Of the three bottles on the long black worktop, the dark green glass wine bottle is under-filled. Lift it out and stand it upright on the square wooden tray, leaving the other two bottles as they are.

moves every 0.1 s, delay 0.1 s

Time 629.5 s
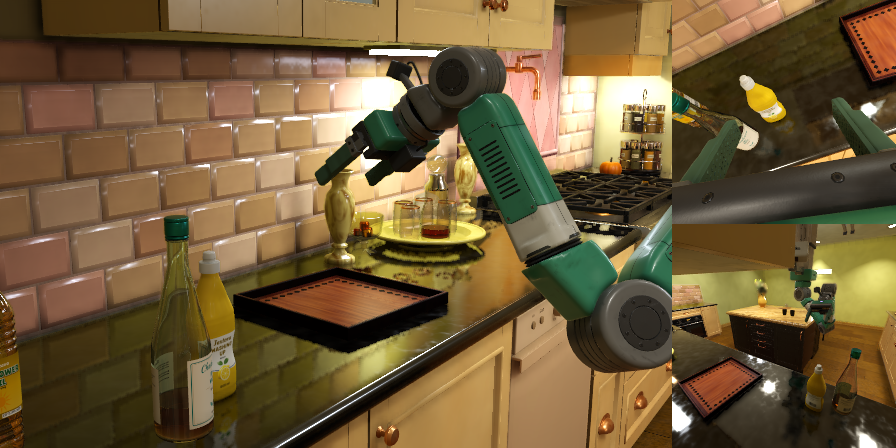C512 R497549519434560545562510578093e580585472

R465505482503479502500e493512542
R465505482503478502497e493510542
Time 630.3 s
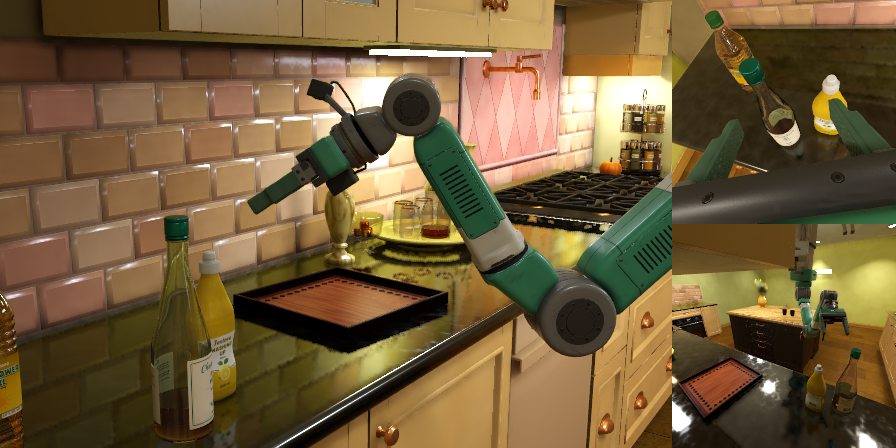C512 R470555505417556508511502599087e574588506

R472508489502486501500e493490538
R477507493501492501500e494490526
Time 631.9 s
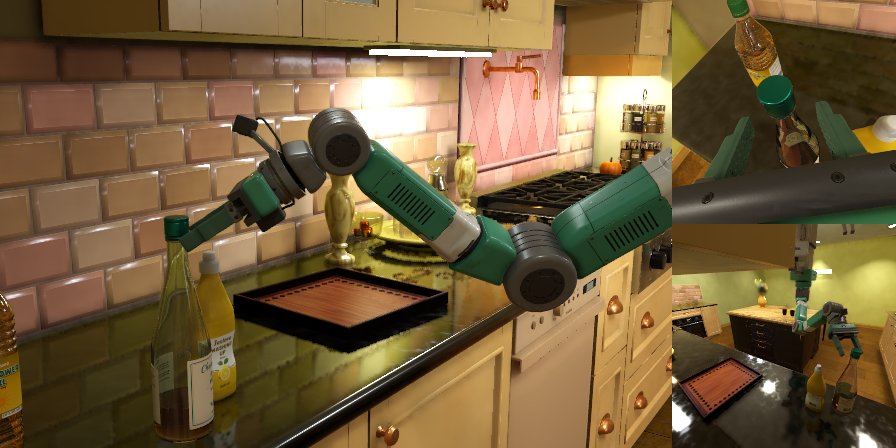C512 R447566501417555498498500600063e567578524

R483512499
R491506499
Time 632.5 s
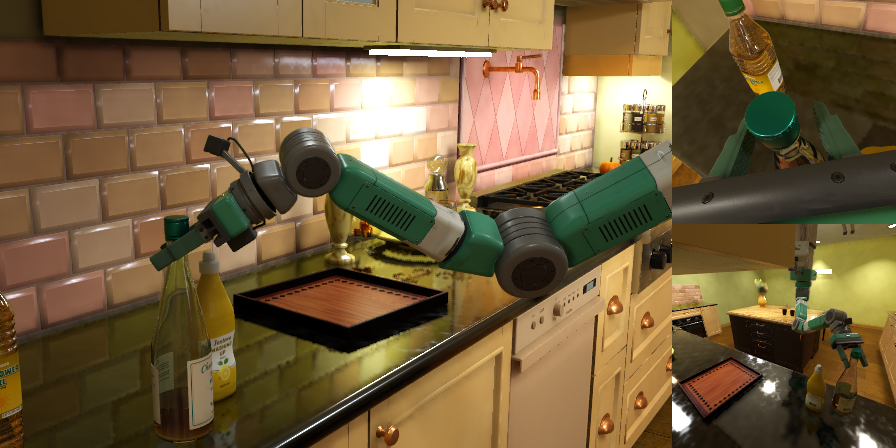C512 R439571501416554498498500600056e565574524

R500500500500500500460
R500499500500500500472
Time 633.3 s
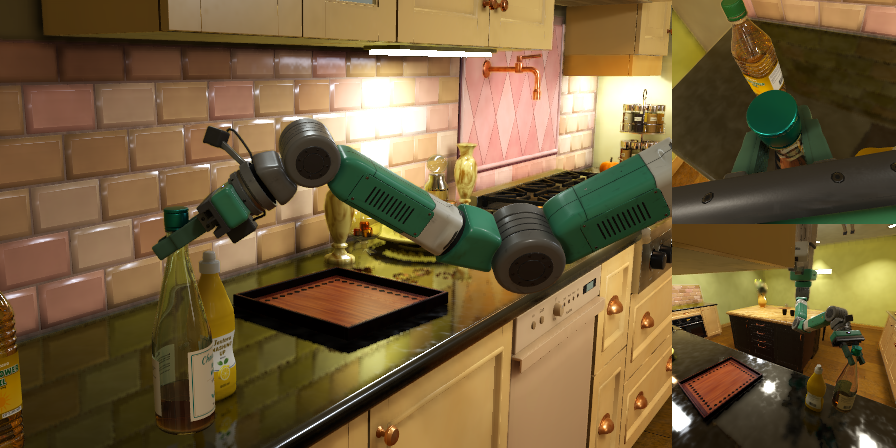C512 R439566501417555498498500600028e562570525

R500477500
R500486499
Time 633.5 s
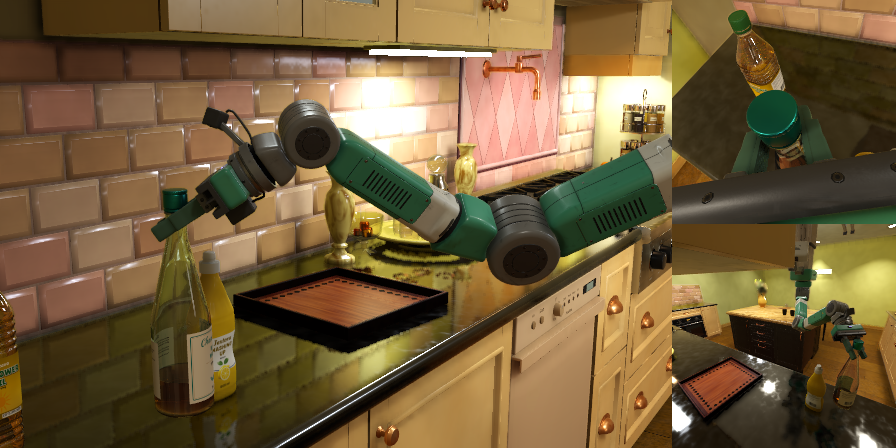C512 R440560501416555498498500600028e561568525

R499494500
hold
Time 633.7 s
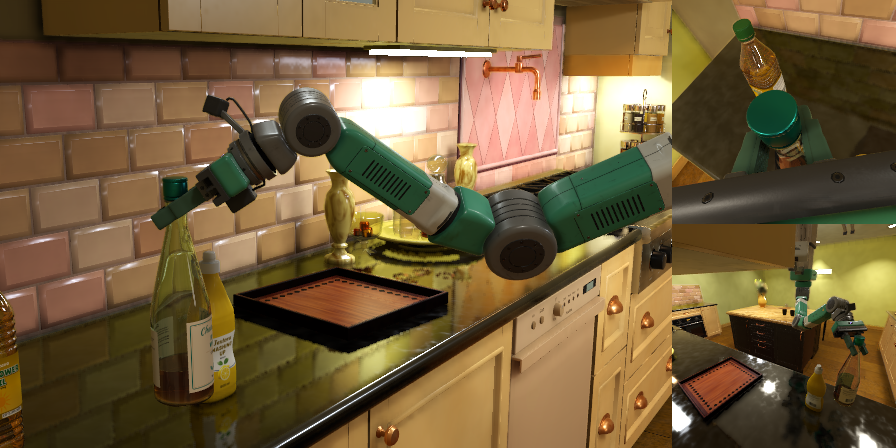C512 R439558501416555498498500600028e561568525

hold
hold
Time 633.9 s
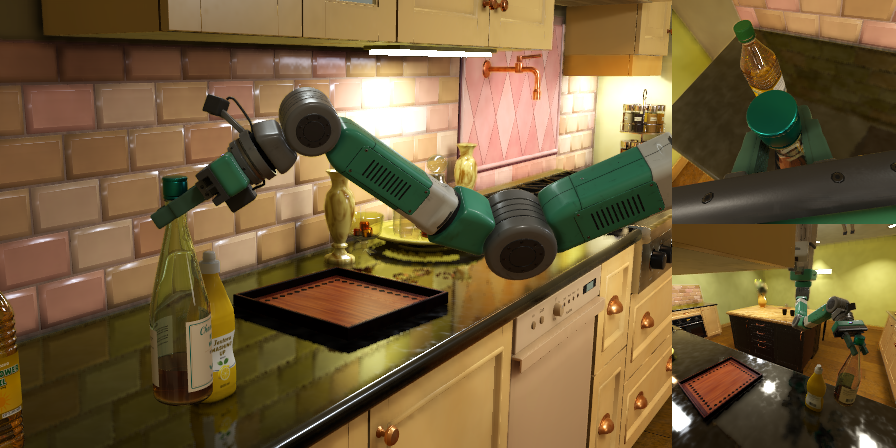C512 R439558501416554498498500600028e561568525

hold
hold
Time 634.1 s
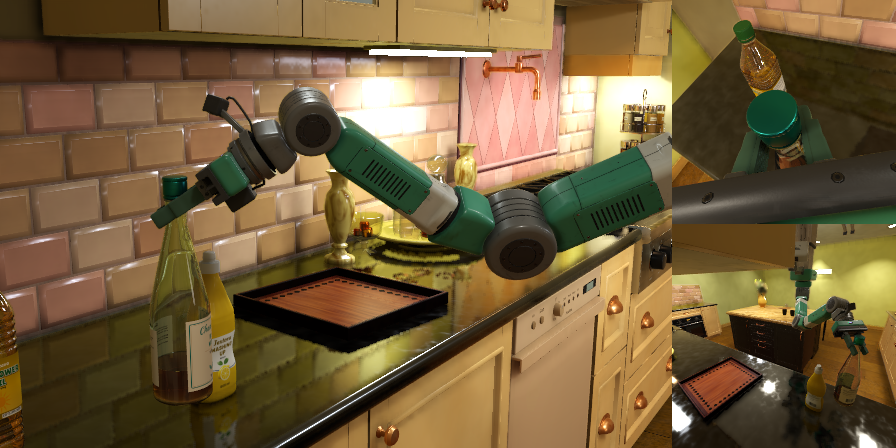C512 R439558501416554498498500600028e561568525

R499498500
hold
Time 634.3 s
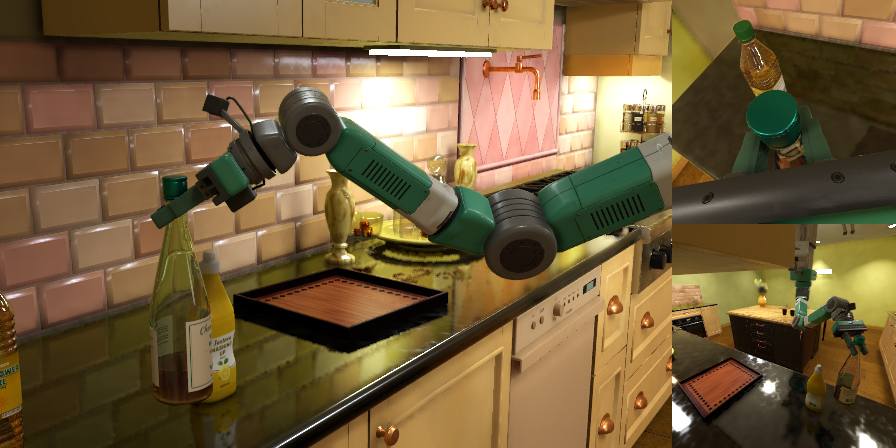C512 R439558501416554498498500600028e561568525

hold
hold
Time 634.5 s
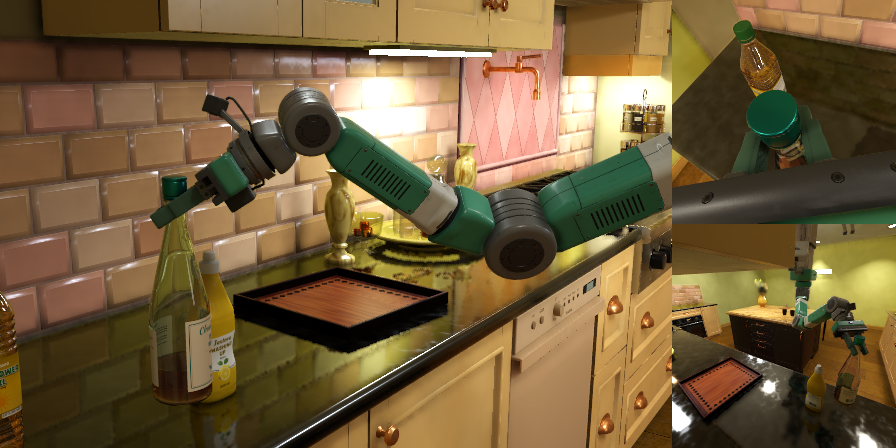C512 R439558501416554498498500600028e561568525

R508498500500501500500
R519498501500502500500
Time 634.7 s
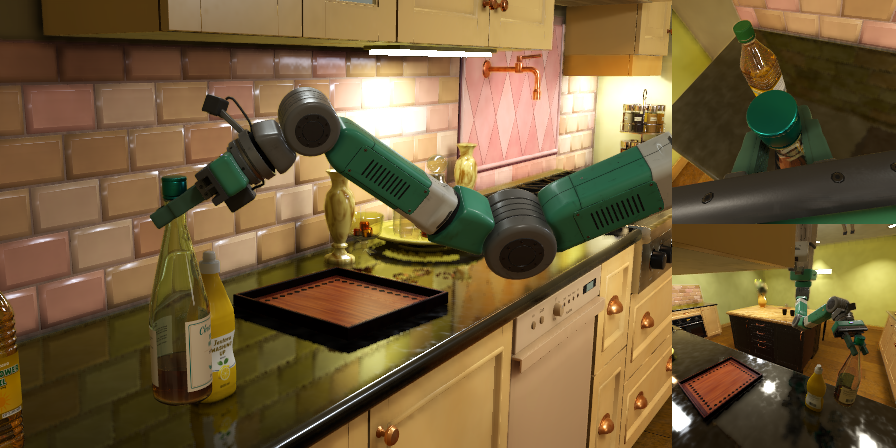C512 R439558501416554498498500600028e561568525

R533499505500505500500
R543499512500507500500
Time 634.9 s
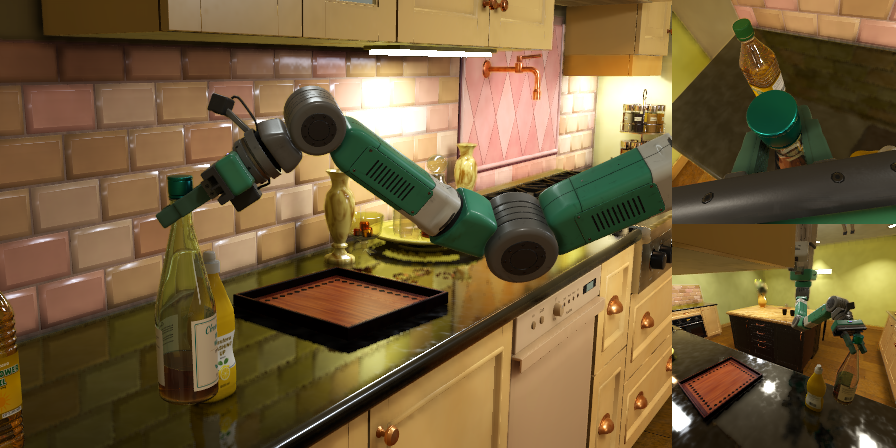C512 R444558501416555500500500600028e564572526

R547499523500508500500e524530508
R547498533500509501500
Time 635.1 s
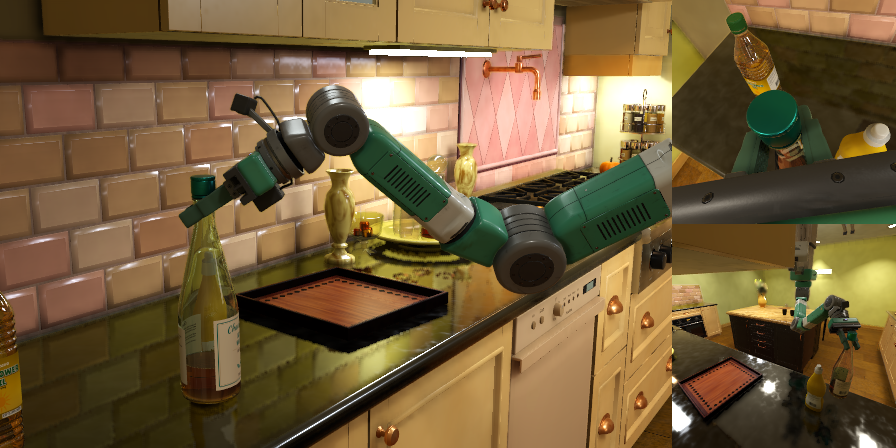C512 R453558504417555504505500600028e568578528

R543498543500509501500
R537498550499509501500
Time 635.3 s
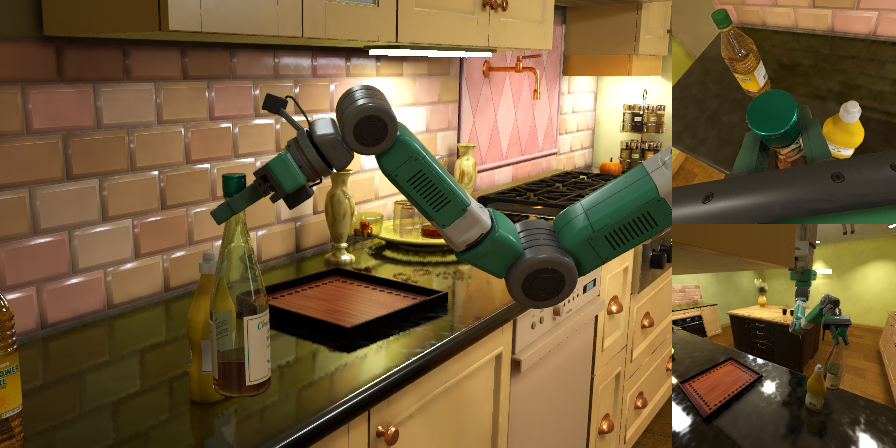C512 R462558511417555510511499599028e574583530

R529499555499509500500
R524499558500509500500
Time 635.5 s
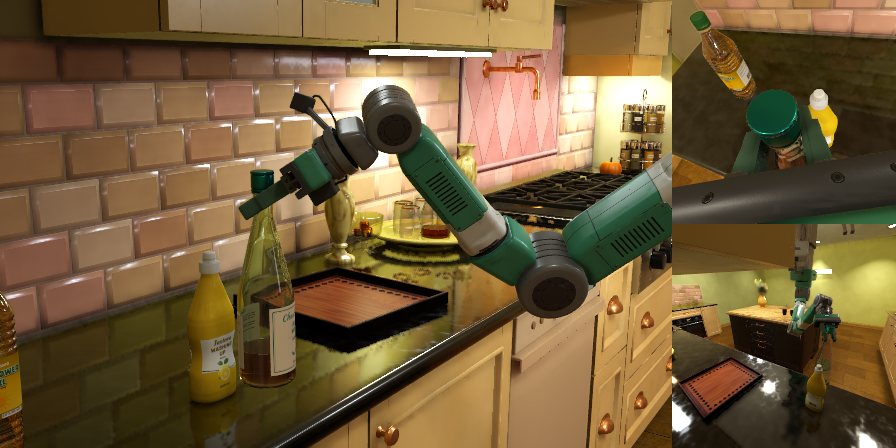C512 R468558518417555513515500599028e576585532

R520499559500509500500
R518499560500509501500e515507513
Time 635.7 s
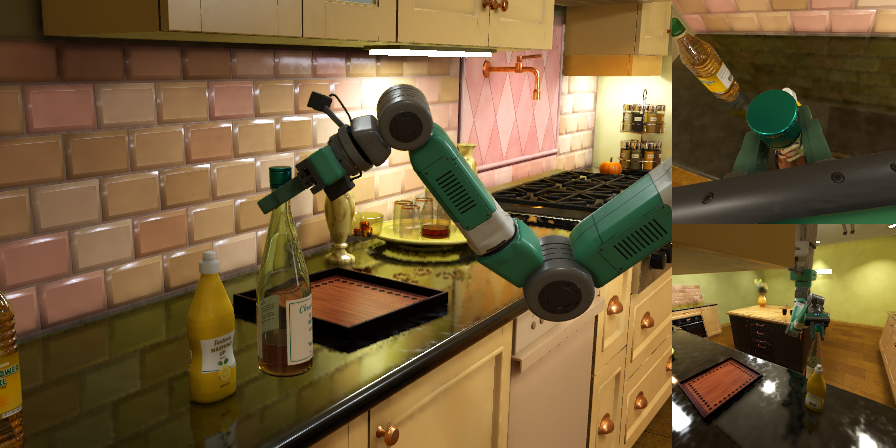C512 R474558532419555519522500597028e581588537

R515498561500510501500e512504512
R512498561500510500500e511500515
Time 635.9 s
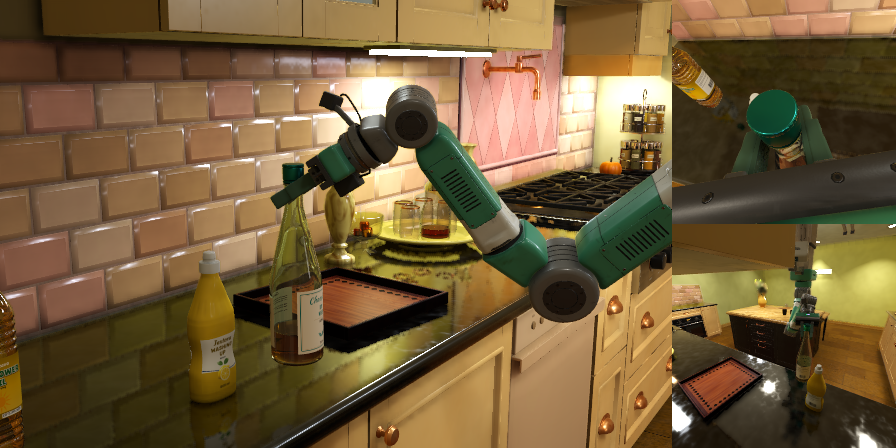C512 R477558544420554524528500596028e584589540

R511498561499509500500e512494525
R511498562499509500500e512493527
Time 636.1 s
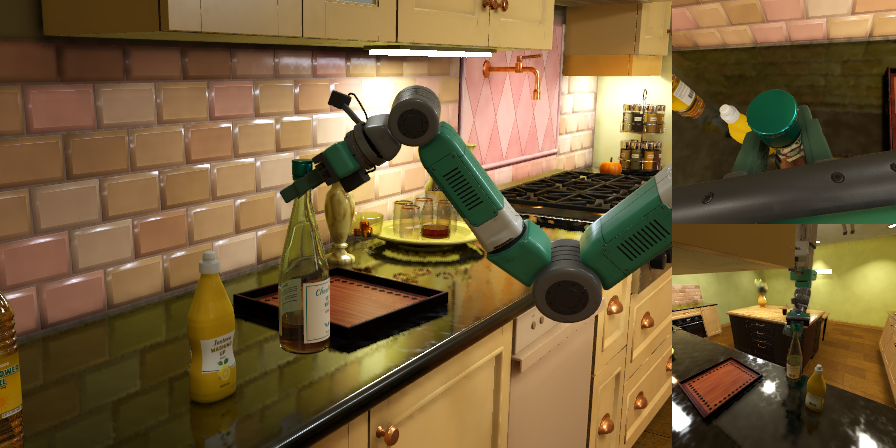C512 R479558556421554529535500594028e586588544

R511498561500509500500e512492528
R510498560501509500500e512490527
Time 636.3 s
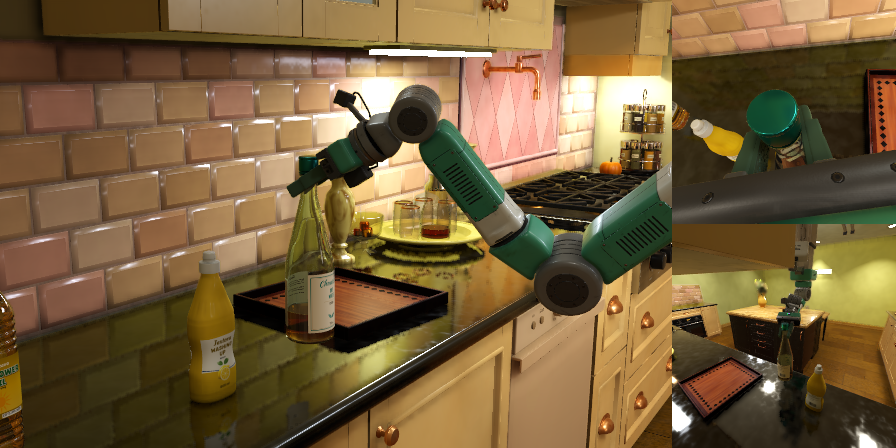C512 R482558569423554534540500591028e589587549

R511498561500509499500
R512498561500509499500
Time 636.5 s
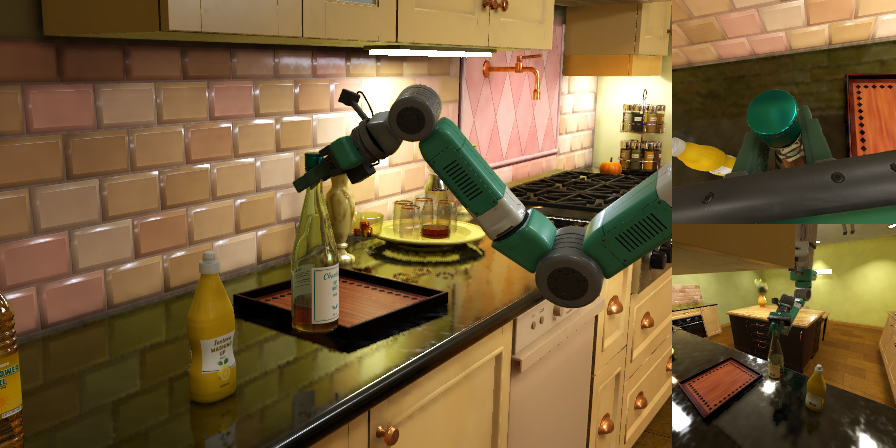C512 R483558581425554539546500589028e591585554

R511498559500509500500e510486524
R511498559500509500500e511485524
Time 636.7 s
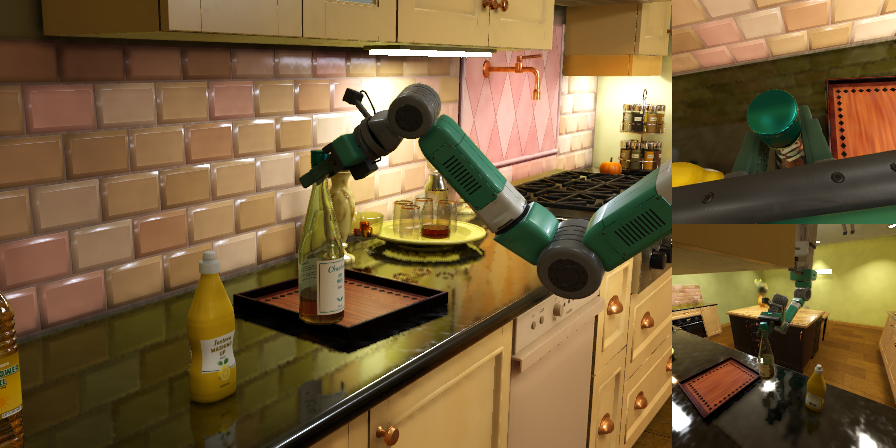C512 R486558593428554543551500586028e593582559

R512498561500509500500
R511497561500509499500
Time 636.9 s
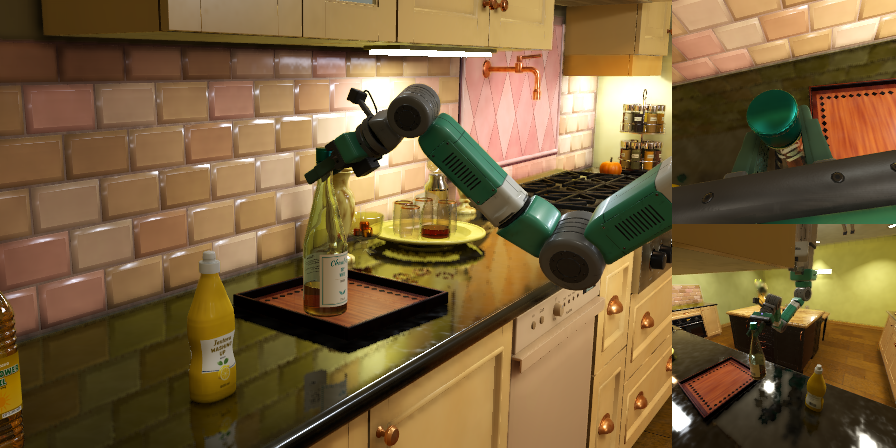C512 R487559602430554547555500583028e594581561

R511498560499509500500
R511497560500509500500
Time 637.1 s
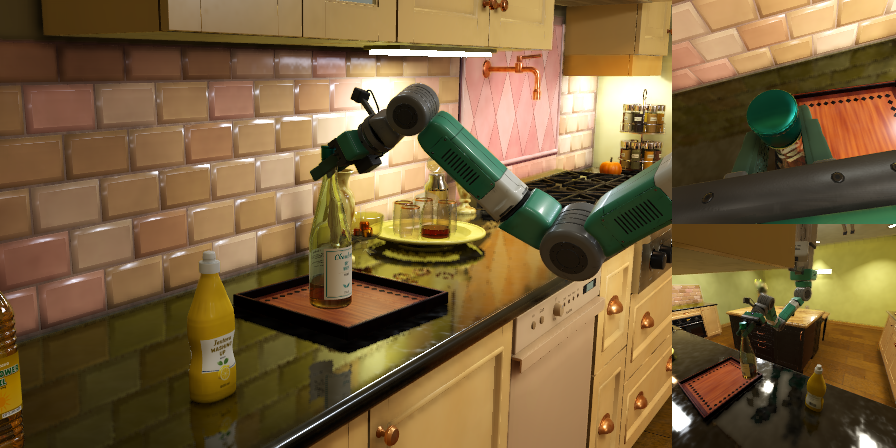C512 R490558617434554552562500579028e595576566

R512499560500508500500
R511501559500508499500
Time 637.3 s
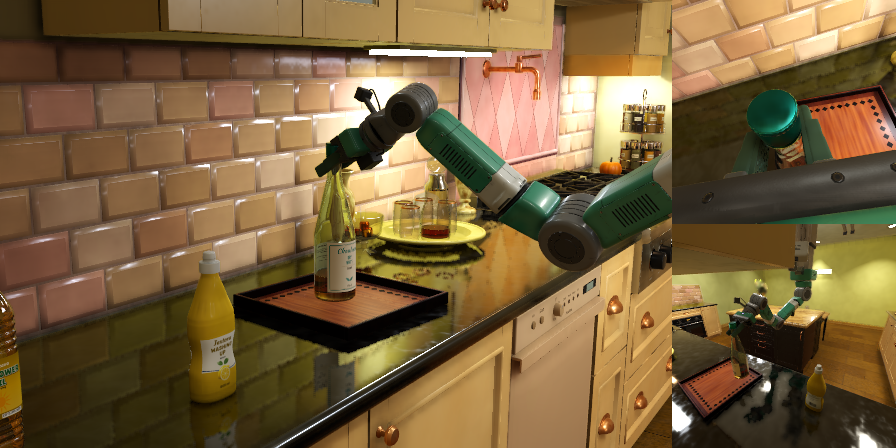C512 R492559629437554556566500575028e596573569

R510507555500507500500e504480517
R508513549500505500500e506483515
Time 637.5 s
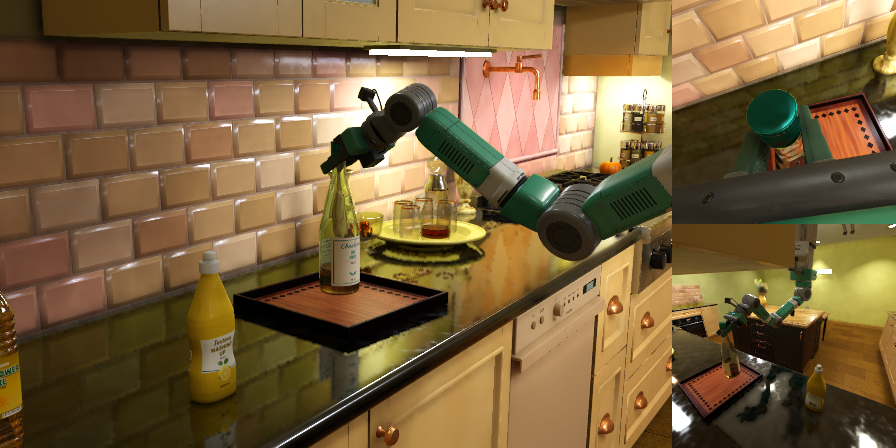C512 R494559641440554559570500571028e596569572

R507520534e506492509
R504521517e506499504
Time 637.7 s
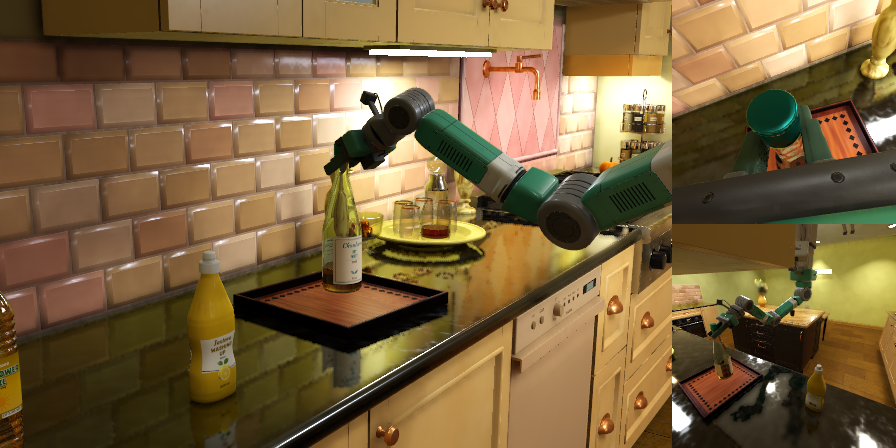C512 R496563651442554561572500569028e598567574

R500518504e506501503
R499512501e505500503
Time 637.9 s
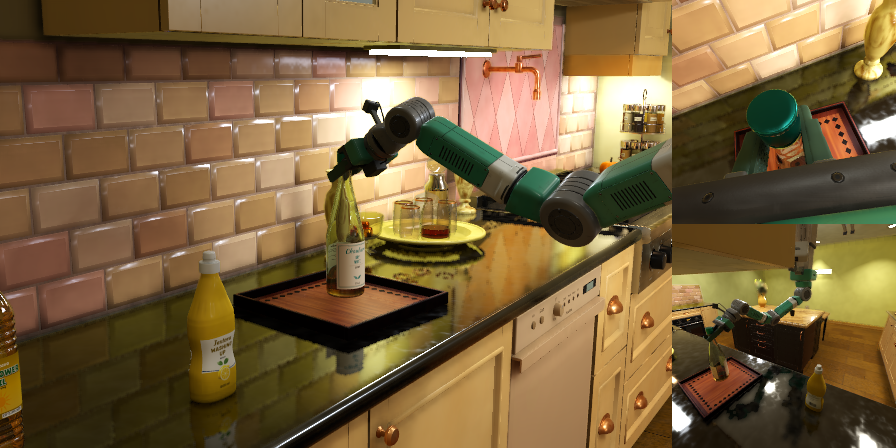C512 R497568653442554561572500569028e599568575

R499505500e503499502
hold
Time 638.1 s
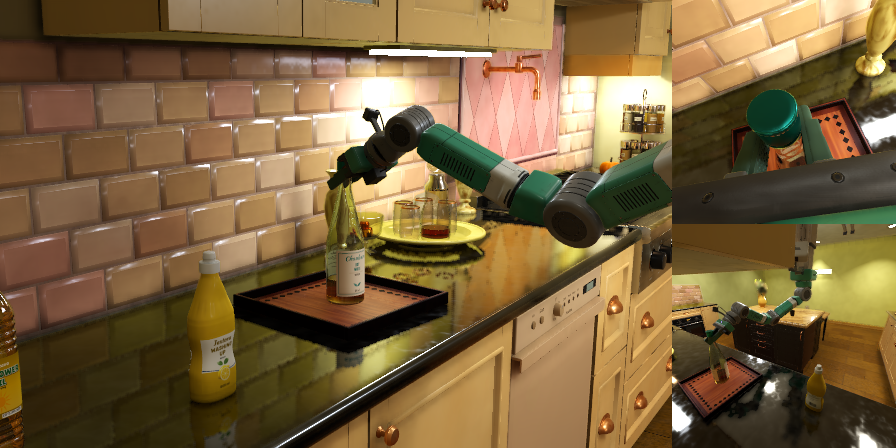C512 R496570653442554561572500569028e600567575

R500500499
hold
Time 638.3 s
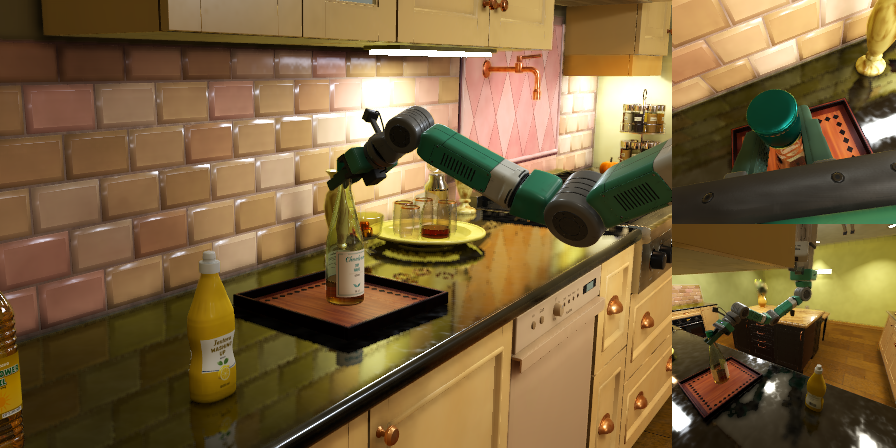C512 R496570653442554561572500569028e600567575

hold
R500499500500500500500
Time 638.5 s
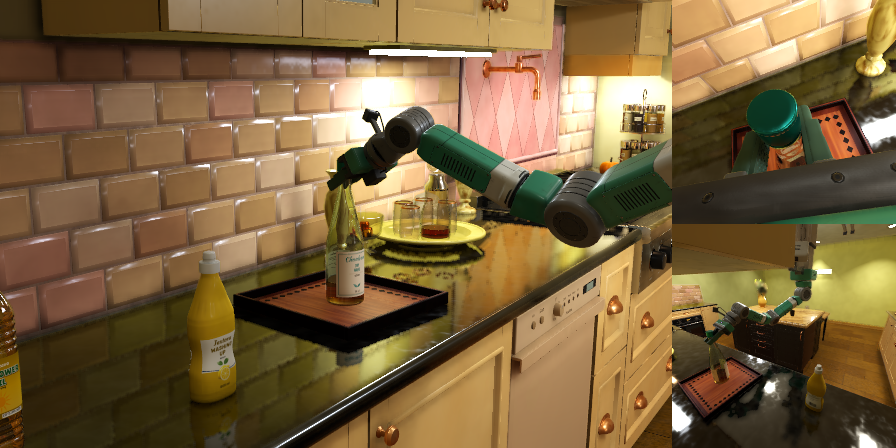C512 R496570653442554561572500569028e600568575

hold
hold
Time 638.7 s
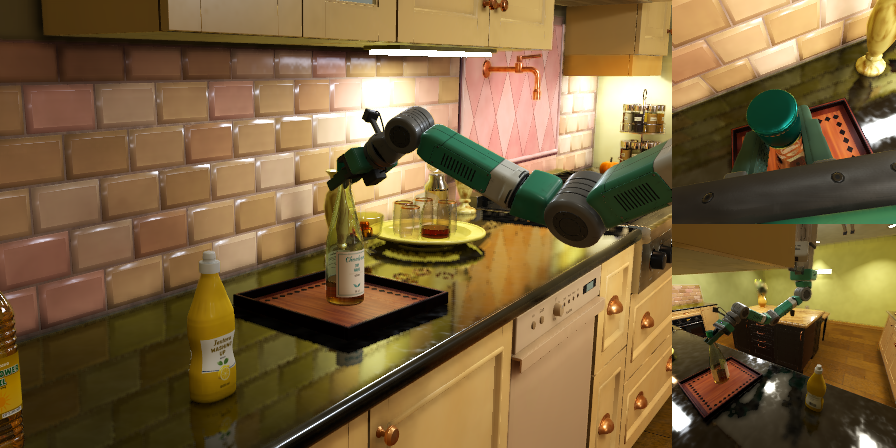C512 R496570653442554561572500569028e600568575

hold
R500500500500500500534
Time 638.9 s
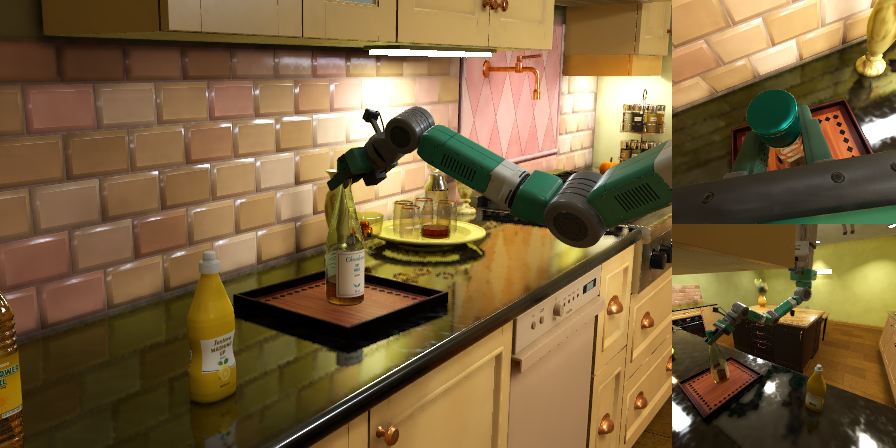C512 R496570653442554561572500569028e600568575

hold
hold
